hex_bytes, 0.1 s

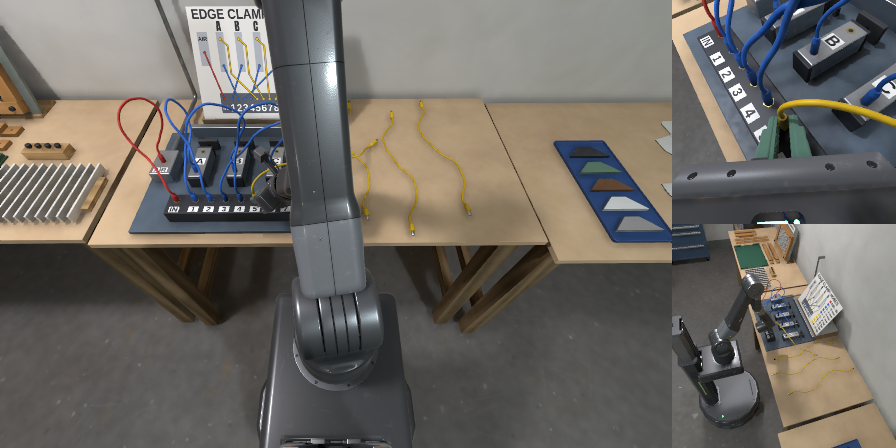R -202 623 521, -63 70 35, 49 0 87, 12. Base. Head 0 55. Camera 1513, 0 82 57, 100 0 0

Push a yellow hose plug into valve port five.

7FB800804800800800FF0800800800800800
